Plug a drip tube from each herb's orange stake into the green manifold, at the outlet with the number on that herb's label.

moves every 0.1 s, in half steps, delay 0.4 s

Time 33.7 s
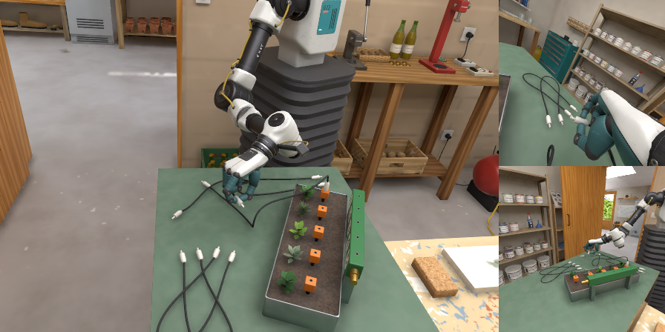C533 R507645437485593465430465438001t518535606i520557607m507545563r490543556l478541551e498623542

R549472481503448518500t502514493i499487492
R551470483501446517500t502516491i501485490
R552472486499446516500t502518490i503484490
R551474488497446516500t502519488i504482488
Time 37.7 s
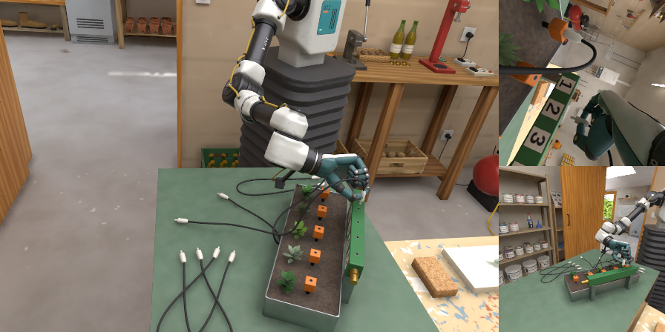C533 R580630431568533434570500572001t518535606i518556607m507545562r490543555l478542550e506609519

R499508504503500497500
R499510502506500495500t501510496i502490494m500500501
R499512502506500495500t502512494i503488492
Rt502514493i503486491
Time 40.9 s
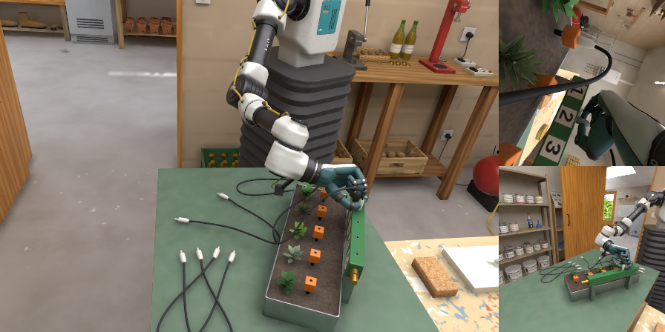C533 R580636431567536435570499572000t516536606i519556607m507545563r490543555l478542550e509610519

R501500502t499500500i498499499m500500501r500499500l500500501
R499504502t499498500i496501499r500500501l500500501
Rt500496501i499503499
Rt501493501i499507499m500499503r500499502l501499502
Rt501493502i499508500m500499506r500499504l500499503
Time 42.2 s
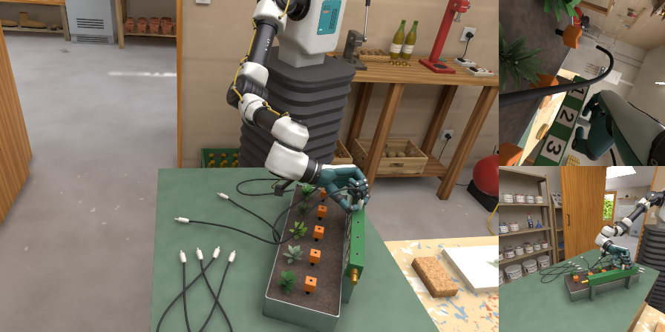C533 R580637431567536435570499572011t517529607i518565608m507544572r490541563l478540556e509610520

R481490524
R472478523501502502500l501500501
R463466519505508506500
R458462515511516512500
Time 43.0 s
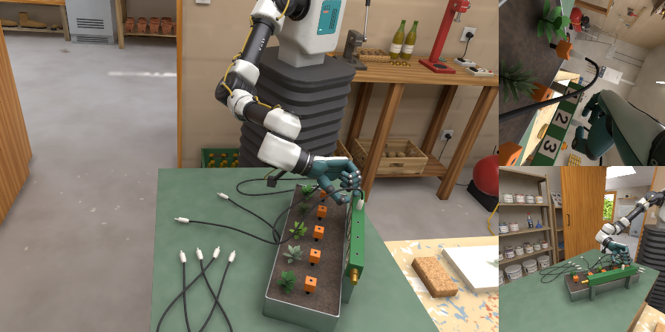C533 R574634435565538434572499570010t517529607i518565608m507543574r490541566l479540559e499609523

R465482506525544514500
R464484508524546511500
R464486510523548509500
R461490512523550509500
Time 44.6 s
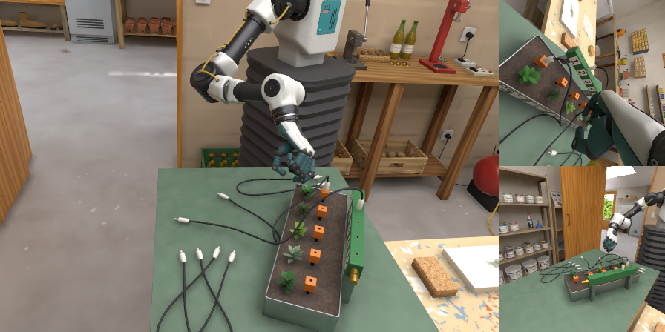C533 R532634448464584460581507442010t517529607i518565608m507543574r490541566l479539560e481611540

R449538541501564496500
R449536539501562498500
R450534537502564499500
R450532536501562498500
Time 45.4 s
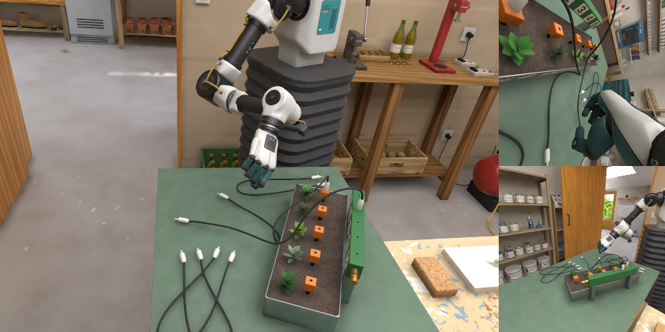C533 R512648464451587499513506401010t517529607i518565608m507543574r490541566l479539560e484620551

R467540528494552505500
R477544522496538505500
R487542515499524504500
R495532509499510502500
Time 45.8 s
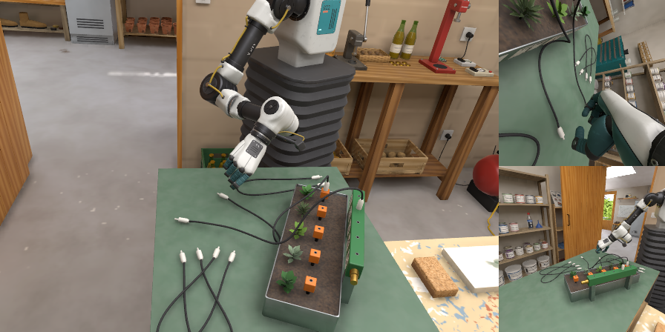C533 R501656473457588520465504406010t517529607i518565608m507543574r490541566l479539560e488623553

hold
hold
hold
hold
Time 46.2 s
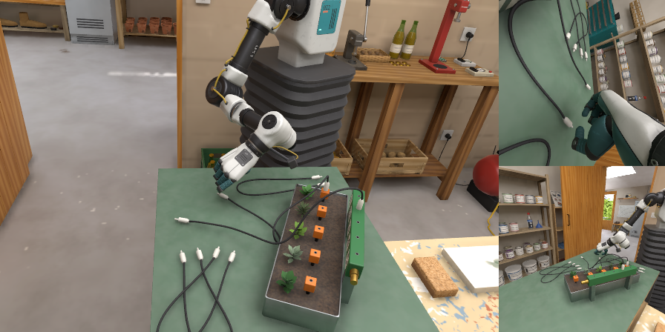C533 R497665477460588528444500417010t517529607i518565608m507543574r490541566l479539560e492626555

hold
R502498501
R502498499
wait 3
R501512498500498500500
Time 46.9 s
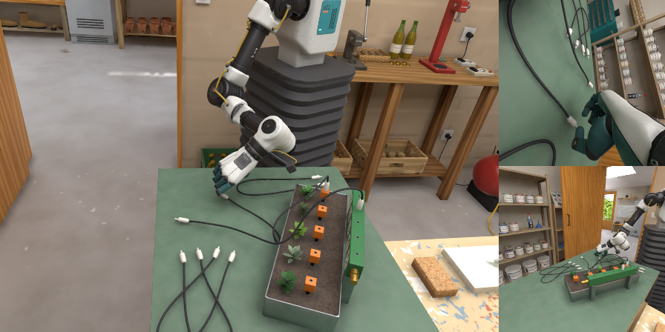C533 R497666477460588527444500417010t517529607i518565608m507543574r490541566l479539560e492626556

R499526496500494500500
R501530498500492500500
R502522501500492500500
R502514501
R502510501
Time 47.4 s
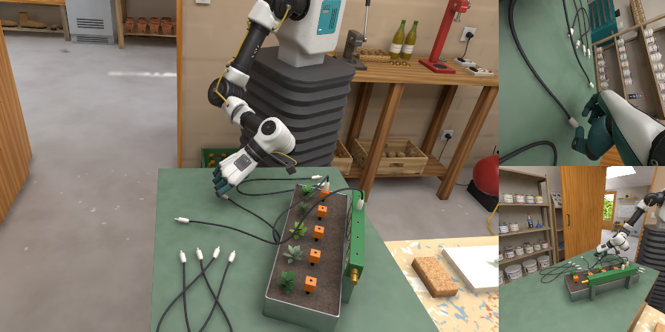C533 R496669476460588527445500417010t517529607i518565608m507543574r490541566l479539560e493626556

R502508501
R502504501
hold
hold
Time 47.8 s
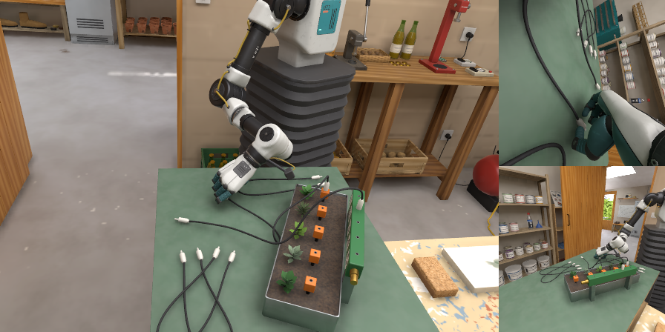C533 R496673476459587526448501415010t517529607i518565608m507543574r490541566l479539560e494627557

Rt500505500i500496501
hold
Ri500495500
Rt500502500i500495500
Ri500495500
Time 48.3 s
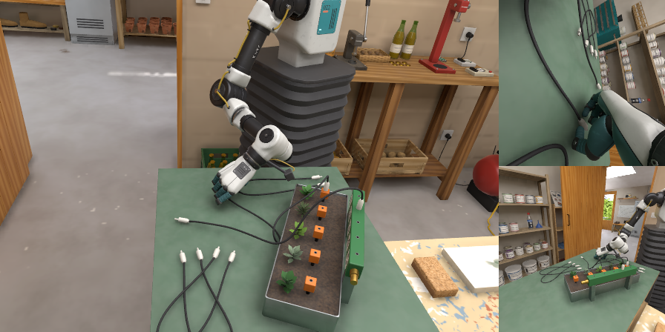C533 R496673476459588525448500415009t517530606i518564607m507543574r490541566l479539560e494627557

Rt500498500i500495500
Rt501501498i501497498l500500499
Rt502511494i502490494m500500498r500500497l500501498
Rt503520488i504484489m500500497l501500497
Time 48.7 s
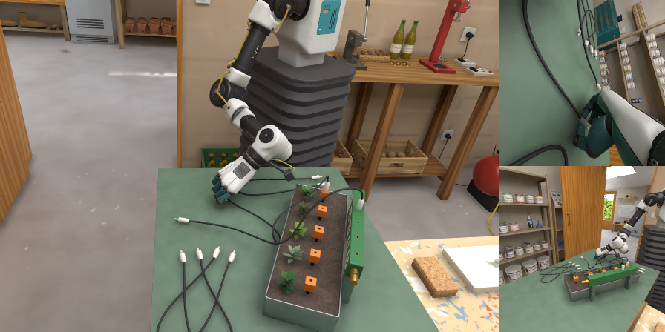C533 R496673476459588525448500415002t517534607i518559608m507543574r490541566l479539560e494627557

Rt503520488i504483488m500500497r500500497l501501497
Rt502522487i504481488m500500497r500500497
Rm500500497r500500497l501500498
Rm500500497r500500497l500500498
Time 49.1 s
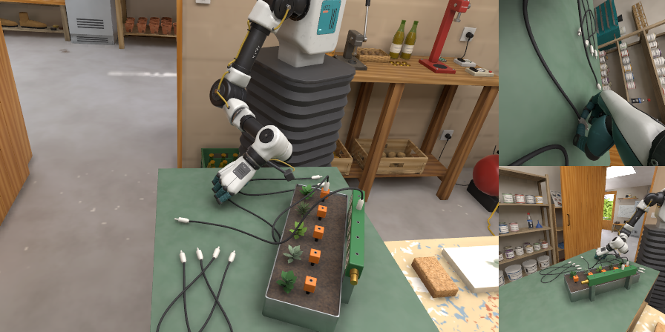C533 R496673476459588525448500415001t518534605i519558607m507543572r490541564l479539558e494627557

Ri504480487m500500497r500500497l500500498
hold
R501498502i504480486m500500497r500501497l500501498
R502486501500500500500
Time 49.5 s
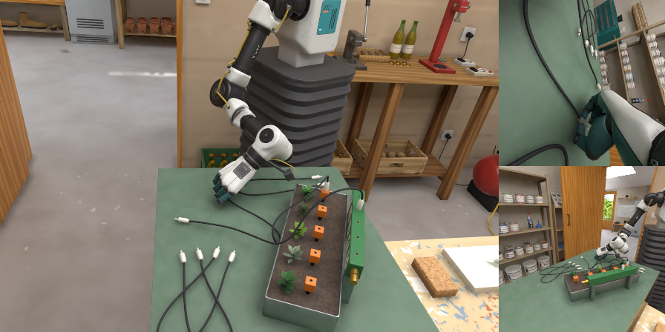C533 R496673476459588525448500415001t518535606i519558607m507543568r490540560l479540555e494627557

R503470497498500499500
R508446486497498495500t502518489i503483489m500501498r499501498l500501498
R517430476495498488500t501513492i502487492m500501497
R532424461492494479500t500509495i501490495
R545426446490492470500m500501499r500502499l500501499
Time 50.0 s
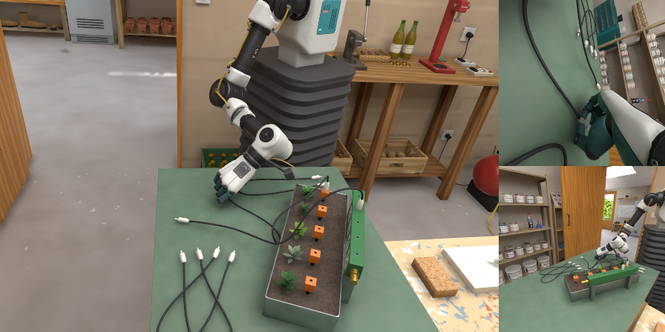C533 R497671476459588525448500415001t518535606i519558608m507543565r490541557l479541552e493627557

R556432435489490466500
R561438432488490461500
R566444432489490459500t502509495i502490494l500500501
R564444431489490457500t502512494i503488492r500500501
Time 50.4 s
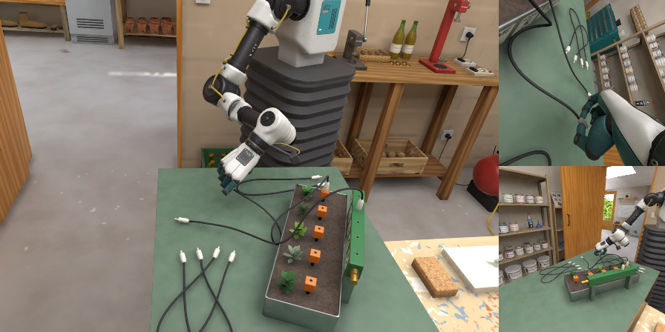C533 R501659470468593520451501413001t517535606i519557608m507544562r490542556l478542551e489623552

R561442432491492458500t502514493i503486491
R559438434491492458500t502516491i503484489
R556436435491492458500t503518490i504483488
R554434434490492455500t503520488i504481486
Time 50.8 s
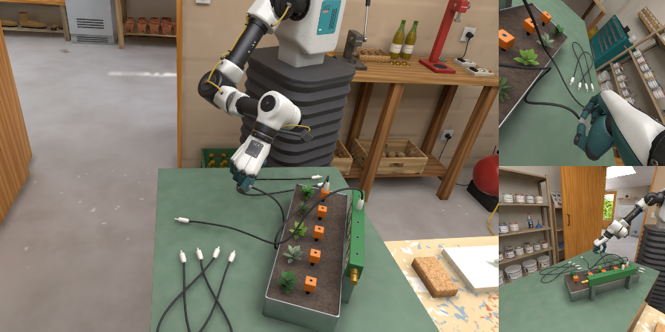C533 R515647454496599510459508409001t517535606i518557608m507545562r490544555l478542551e486615539

R554434434490494455500i504480485
R555436433489492457500
R557440433485492458500
R561446434484492456500
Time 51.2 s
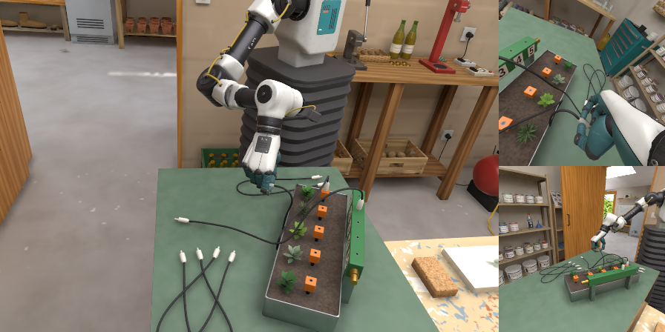C533 R527635440524597506467514407001t517536606i519557608m507545562r490543556l478542551e486607530

R566456436482492455500
R574466438480492455500
R585478443478494454500
R589488451480496455500
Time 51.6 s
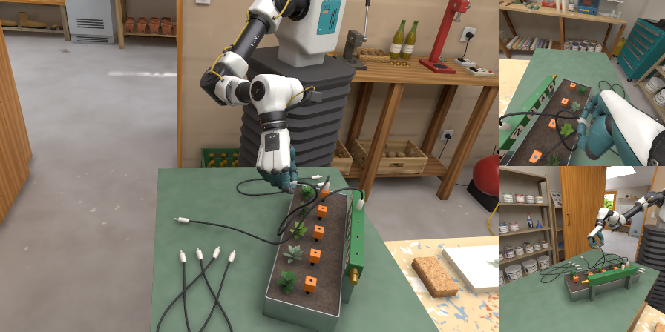C533 R540623426552586500477514404000t517536605i518557608m507545562r490543556l478542551e491604522

R594506456480500455500
R590524463481502459500
R573546477486504469500
R549556487491504481500
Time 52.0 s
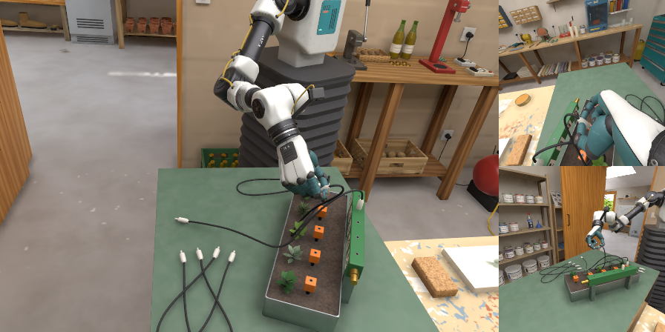C533 R557617414576565493485507401000t517536605i518557608m507545562r490543556l478542551e503606518

R526554497495504490500
R512540501497502495500t505521487i505479485
R503522505
Rt504520488i505480486
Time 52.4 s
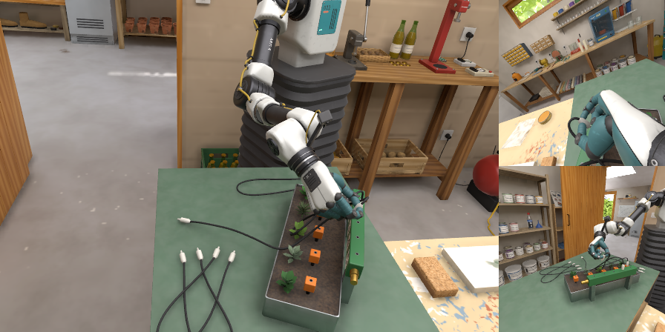C533 R571624407588546487485501401000t516536605i518557608m507545562r490543556l478542551e516610518

R501498504t503516492i503484490r500500499l501500499
Rt503511495i503487493m500501499
Rt502510496i502489494
hold
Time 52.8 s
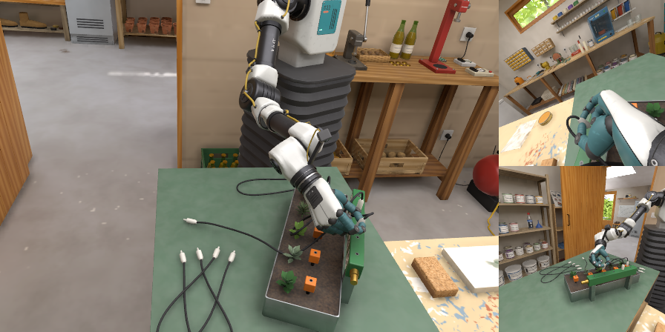C533 R573630407589543486484500401000t516536605i518557608m507545562r490543556l478542551e518610518

Rm500499501
R500494506
hold
hold
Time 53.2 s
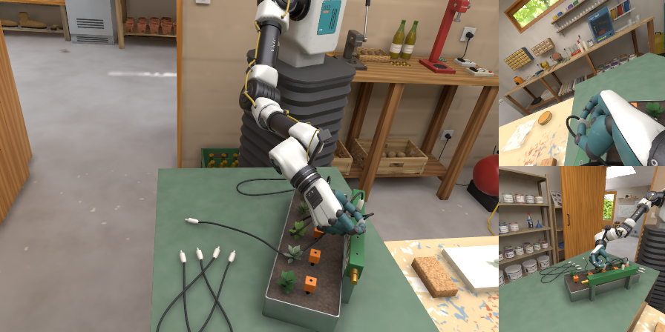C533 R573630407589544486484500401001t516536606i518557609m507546561r490543555l478542550e518610518

R501496504
hold
hold
hold
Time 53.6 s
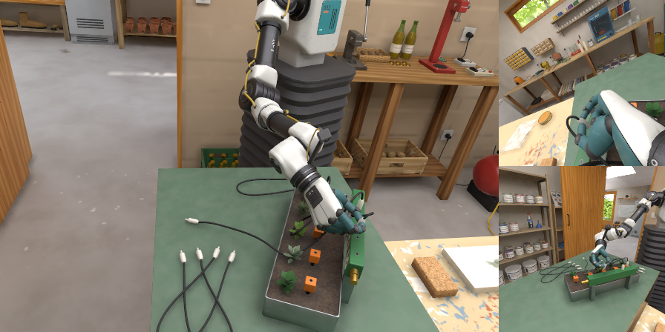C533 R573630407589544486484500401000t516536606i518557609m507545562r490543555l478542550e518611518

hold
hold
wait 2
R506502502501510488500
R508510502502520478500
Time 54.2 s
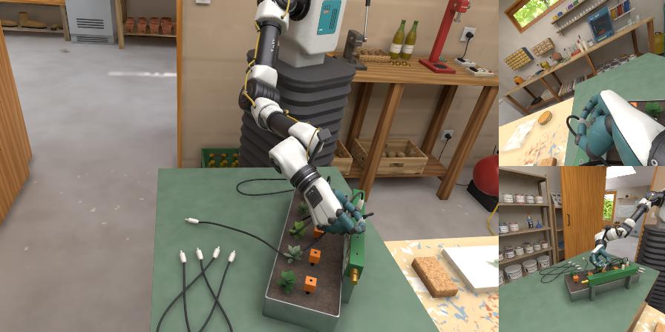C533 R573630407589544486484500401000t516536606i518557609m507545562r490543555l478542550e518611519

R507514504504526472500t503512494i503487492r500500501l500500501
R505508506504524472500t503511495i502488493
R503506505501516482500
R503508505500506492500
R501508502498502499500
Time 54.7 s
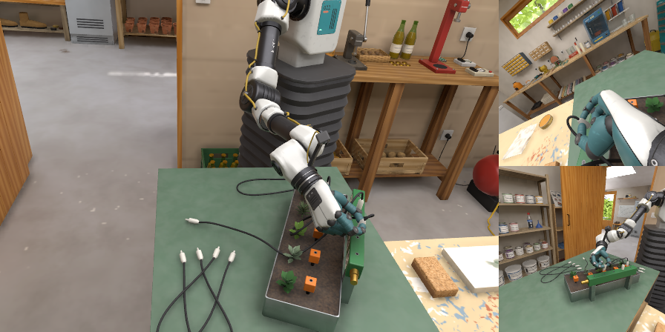C533 R573631407591537481478503403000t516536606i518557609m507545562r490543555l478542550e519613520

R499508504
R499510504496500501500t503513493i503486491
R498512506495500503500t503515492i504485490
R499512504t503517490i504483488
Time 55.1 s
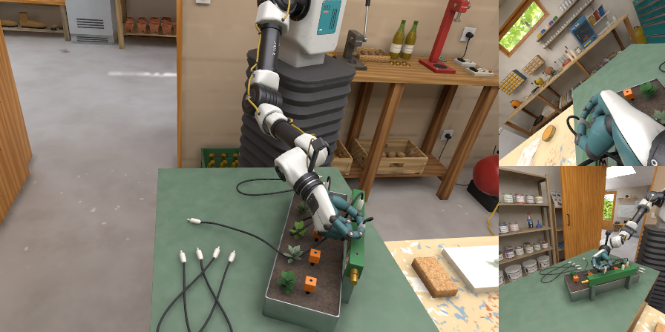C533 R574634407592525471468508406000t516536606i518557609m507545562r490543556l478542551e521616524

Rt503519489i505481487
Rt503521487i505479485
Rt503522486i505479484
hold
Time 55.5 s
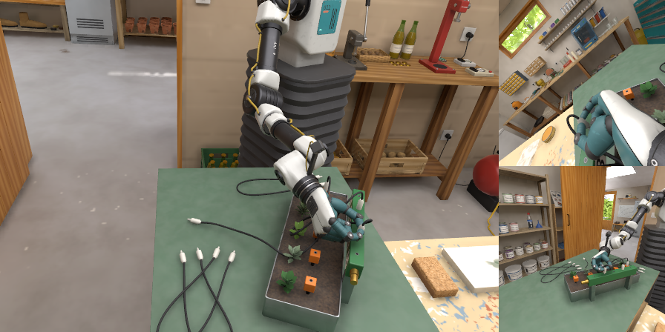C533 R574635407592525469467504406000t517536606i518557609m507545562r490543556l478542551e521616524

R500508508498500501500
R499512510489500503500
R500518508487500501500
R496524505495498494500
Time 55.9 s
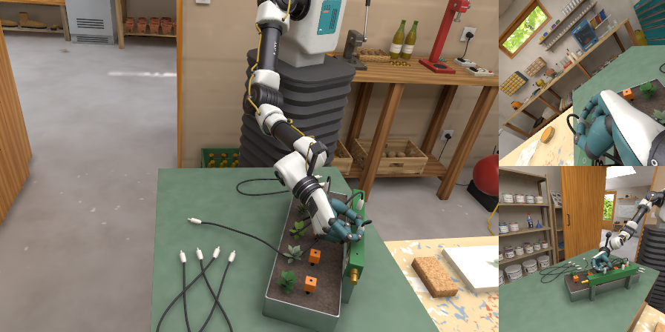C533 R574635406592525469467504406000t518536606i519557608m507545562r490543556l478542551e521616524

R497526503503498497500
R499526502507500506500
R503522503501500511500
R504520507495500511500
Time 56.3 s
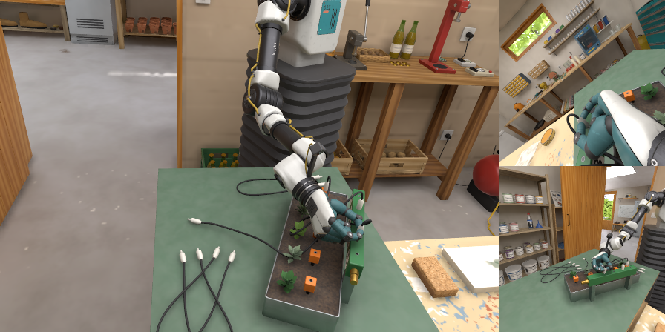C533 R574635407592522467467497406000t519536606i519557608m507545562r490543556l478542551e520616524

R502520509494500507500
R500520506500500500500
R500520506505500497500
hold
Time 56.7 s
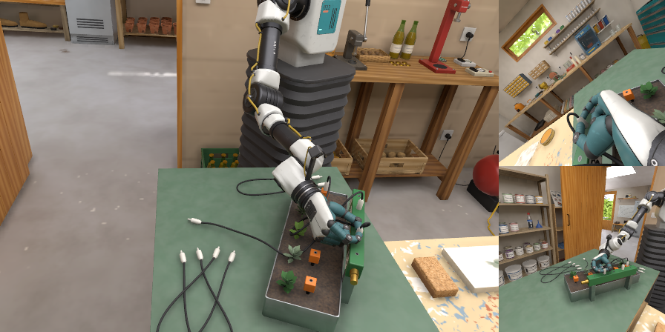C533 R574637406591524468467496406000t520536606i519557608m507545562r490543556l478542551e521616523

hold
hold
R500512506509498498500
R500504506515498498500
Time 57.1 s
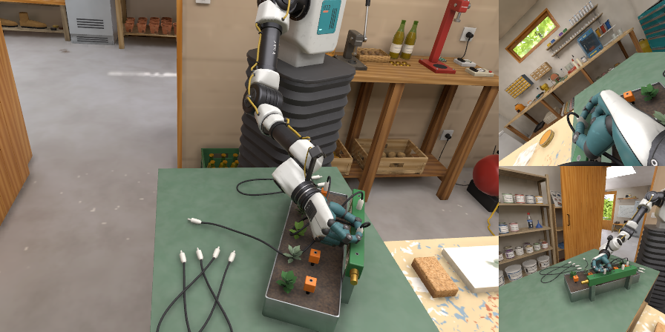C533 R573637407591523467467495406000t520536606i519557608m507545562r490543556l478542551e521616523

R500498506516500496500
R500494506513500498500
R500492506
hold
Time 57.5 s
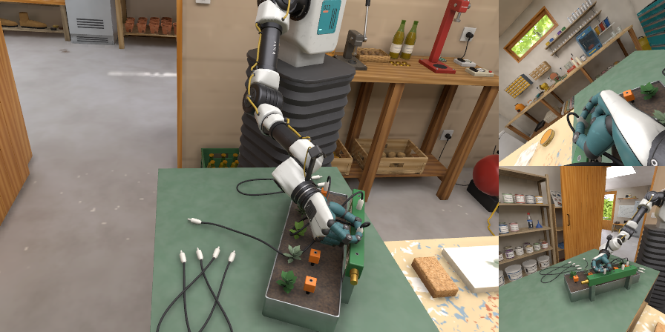C533 R573637407592524469468499405000t520536606i519557608m507545562r490543556l478542551e521616523

hold
R500496506
R500498506t502516491i503485489m500499503r500499502l501499502
Rt501503498i501497496m500498507r500499503l500499503
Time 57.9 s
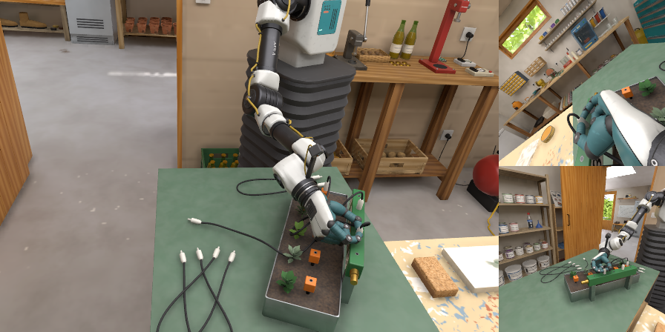C533 R574636407592524470468505405000t518536606i519557608m507545562r490543556l478542551e521616524

Rt500494502i499507499m499500508r500498508l501497507
Rt500492502i499508499m499501507r500498507l500499504
Rt499491503i498508500m500500506
R501498502t499494500i499503500l500500502
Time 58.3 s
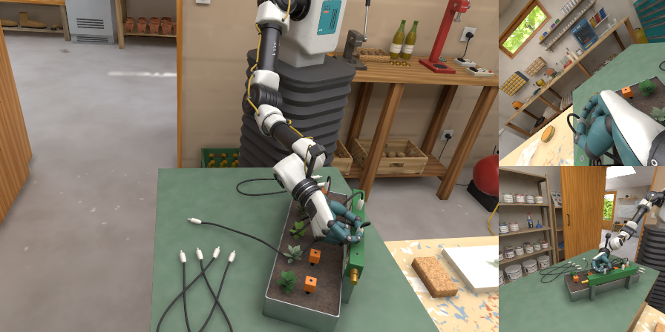C533 R574636407592524470468505405000t518536606i519557609m507544564r490543557l478542552e521616524

Rt499496499r500500502
Ri500499500
R498494506
R491492508l501499501
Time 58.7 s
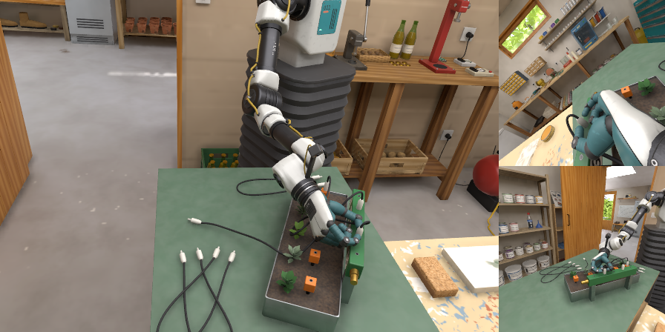C533 R573637407592524470468505405011t518529608i517566607m506544573r490540565l478540557e520616524

R483492510t498499500
R474488511t499500500
R465478513499500502500t499501500
R457466511502500507500t500502500
R442464506505500520500t501502500
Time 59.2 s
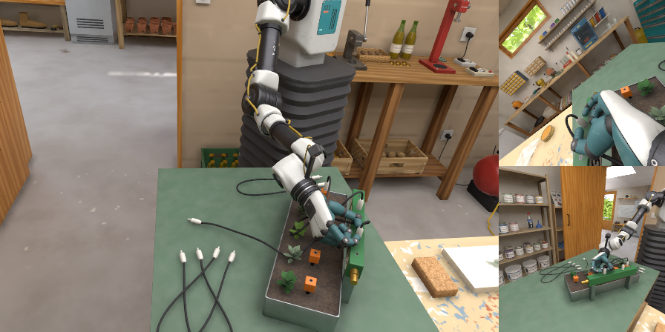C533 R572637407592525470468505405013t518526606i517566608m507543574r490540566l479539560e519617525

R427478502510498538500
R416500501514498552500
R413514504517498557500
R415522513519500557500
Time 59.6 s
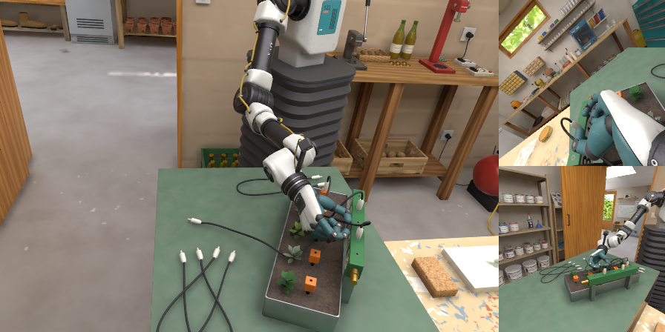C533 R565633409591528470468505406012t517528606i517566608m507543574r490540567l479539560e510616526

R418524524519500557500
R420522537517500557500
R422520546516500559500
R425518551517500557500
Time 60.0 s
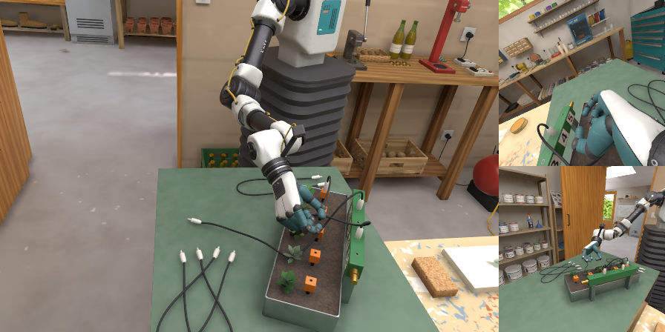C533 R547635409576560476467503406011t518528606i517566608m507543574r490540567l479539560e501612524

R426520556517502557500
R426524556517502557500
R426528554518502559500
R425530549519502557500
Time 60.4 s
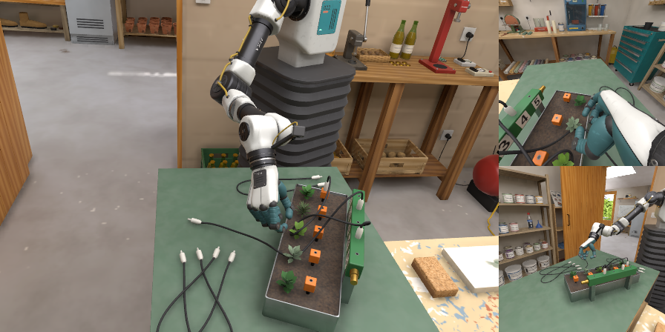C533 R530641417546587484466501406011t518528606i517566608m507543574r490540567l479539560e495610526

R425534549521502558500
R423532549521502556500
R423530549523500557500
R423528551523500557500
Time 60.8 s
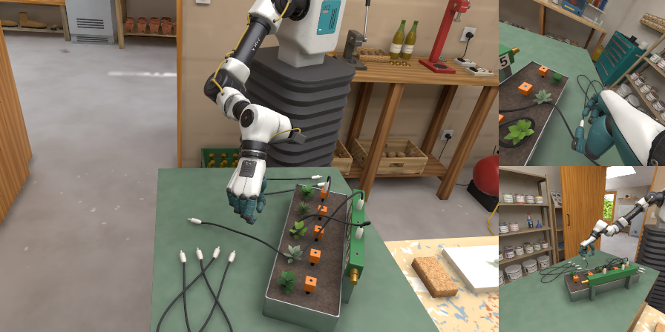C533 R515646426514599493464499407011t518528606i517566608m507543574r490540567l479539560e492611529

R425526551523498557500
R432532549520498552500
R443540540519498543500
R463544529514500531500
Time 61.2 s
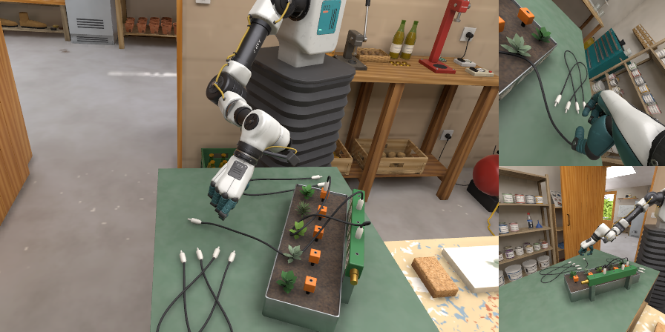C533 R496653437470595510464498407011t518528606i517566608m507543574r490540567l479539560e494615533

R480540517508500517500
R495528509502498507500
R501512504
hold
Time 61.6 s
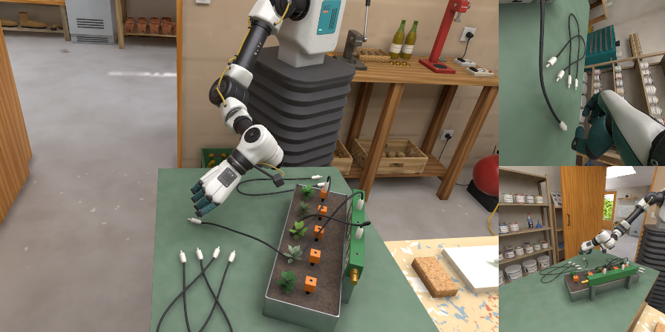C533 R481660447441578522465500406011t518528606i517566608m507543574r490540567l479539560e497619537

hold
hold
hold
R500498500
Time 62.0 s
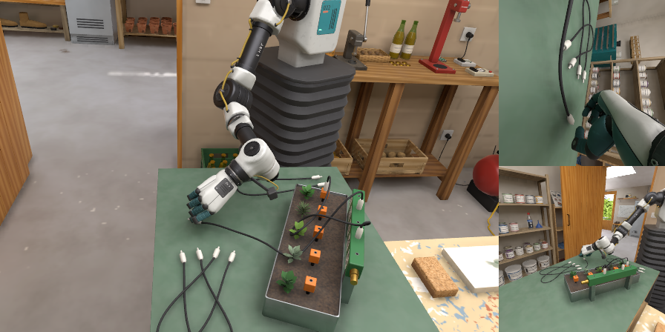C533 R480665448437574523465500406011t518528606i517566608m507543574r490540567l479539560e499621538

hold
hold
R502496501
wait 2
R504512499500498500500
R507526496500496500500
R507528496500494500500
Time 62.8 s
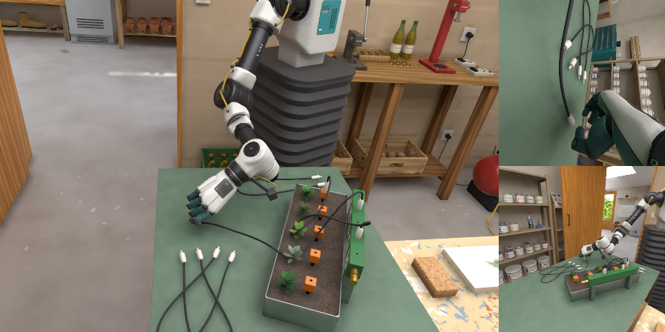C533 R480666448437575523466500406011t518528606i517566608m507543574r490540567l479539560e499620537

R504522499500494500500
R501514502
R499510504
R499506502
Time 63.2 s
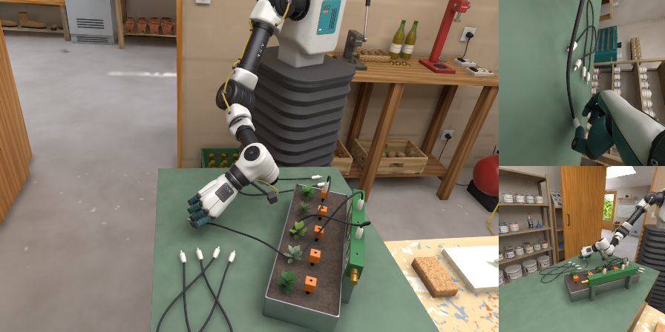C533 R480670447437575522468500405011t518528606i517566608m507543574r490540567l479539560e501621537

R501504502
hold
Rt500502499i500497499m500500499r500500499l500501499
Rt501505498i501495498m500500497r500500497l500500497
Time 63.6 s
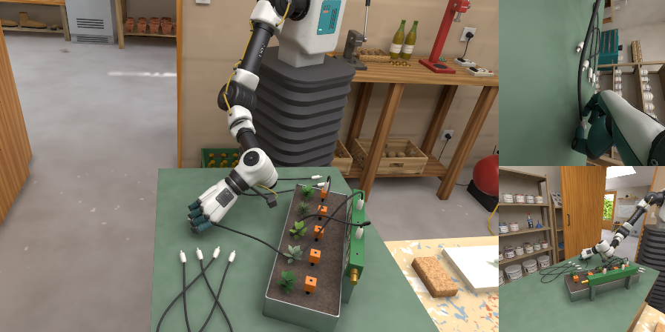C533 R480673447437574521469500405011t517529606i517565607m507543574r490540567l479539560e502622538

Rt501506498i501494498
Rm500500497r500500497l501500497
Rt500502500m500500497r500500497l501501497
R501498502t501508497i502492497m500500497
Rt502516493i503485493m500500497r500500497l500501498
